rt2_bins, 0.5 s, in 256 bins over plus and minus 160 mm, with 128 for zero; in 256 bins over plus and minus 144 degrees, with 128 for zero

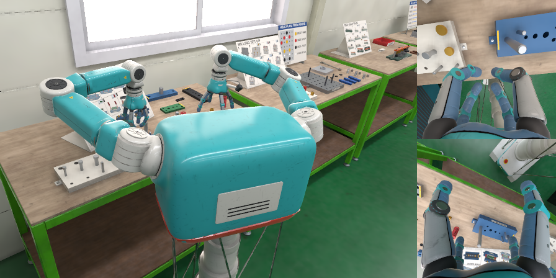R 404 -111 227, 0 0 -100, 0 100 0, 126, tips 0 -73 123, 72 0 123, 0 72 123, -72 0 123. L 450 205 168, -1 0 -100, 85 -53 -1, 26, tips 0 20 123, 20 0 123, 0 -20 123, -20 0 123. Base. Camera -668 366 801, 78 -33 -53, -35 -93 7

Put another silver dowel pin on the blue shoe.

0 128 128 128 128 128 128 0 128 128 128 128 128 128 128 128 128 128 128 128 82 203 108 128 128 146 202 128 128 128 128 128 128 128 128 128 128 128 128 128 128 128
